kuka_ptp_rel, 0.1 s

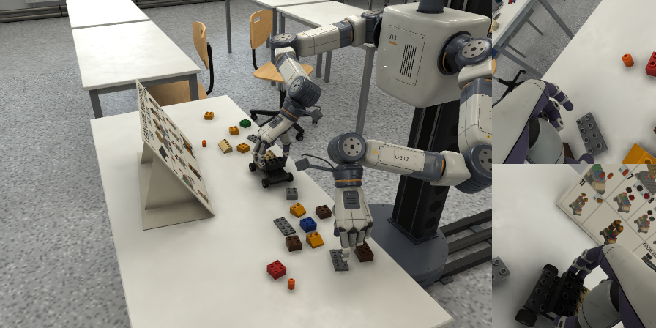R joints 82 11 -92 86 45 -78 82, 605 49 827, 0 0 -100, 100 -1 0, 57, tips 15 9 124, 24 82 125, 7 82 125, -10 42 56, -22 42 51. L joints 47 42 -39 85 20 -103 83, 616 419 808, 0 -1 -100, -38 -93 1, 44, tips 15 -6 120, 15 -87 121, 6 -44 74, -10 -40 66, -22 -39 60. Torso joints 600. Base. Camera 1066 959 1455, -32 -78 -53, -92 39 -2

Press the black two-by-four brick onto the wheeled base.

R: PTP_REL {A1 -0.10, A2 -0.03, A3 -0.06, A4 0.05, A5 -0.13, A6 0.00, A7 0.12}
R: GRIP(43.0)
L: PTP_REL {A1 -0.06, A2 0.03, A3 0.01, A4 0.05, A5 0.00, A6 0.02, A7 0.04}
L: GRIP(43.5)
